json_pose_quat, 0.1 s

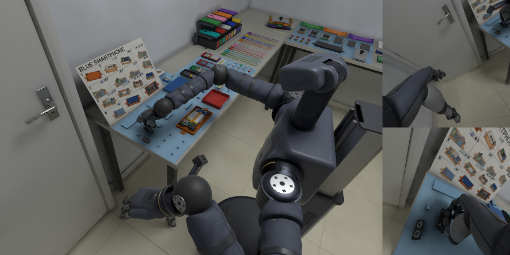R 638 -40 17, 0 0 -100, 89 -46 0, 0, tips 18 37 106, 19 52 108, 7 44 69, -10 40 62, -21 39 56. L 365 405 219, 0 0 -100, -100 0 0, 96, tips 15 12 123, 21 -106 124, 4 -106 125, -13 -107 122, -28 -104 102. Base. Camera 203 635 800, 23 -68 -69, -93 -37 7
{"right": {"position": [0.638, -0.040, 0.017], "rotation": [0.000, 0.853, 0.522, -0.001], "gripper": 0.000, "thumb": [0.018, 0.037, 0.106], "index": [0.019, 0.052, 0.108], "middle": [0.007, 0.044, 0.069], "ring": [-0.010, 0.040, 0.062], "little": [-0.021, 0.039, 0.056]}, "left": {"position": [0.365, 0.405, 0.219], "rotation": [0.000, 0.707, -0.707, 0.000], "gripper": 0.096, "thumb": [0.015, 0.012, 0.123], "index": [0.021, -0.106, 0.124], "middle": [0.004, -0.106, 0.125], "ring": [-0.013, -0.107, 0.122], "little": [-0.028, -0.104, 0.102]}, "base": [0.000, 0.000, 0.000]}

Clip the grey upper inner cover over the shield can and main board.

{"right": {"position": [0.624, -0.052, 0.031], "rotation": [0.000, 0.849, 0.529, -0.001], "gripper": 0.001, "thumb": [0.018, 0.040, 0.104], "index": [0.020, 0.048, 0.106], "middle": [0.007, 0.044, 0.068], "ring": [-0.010, 0.040, 0.060], "little": [-0.020, 0.040, 0.055]}}
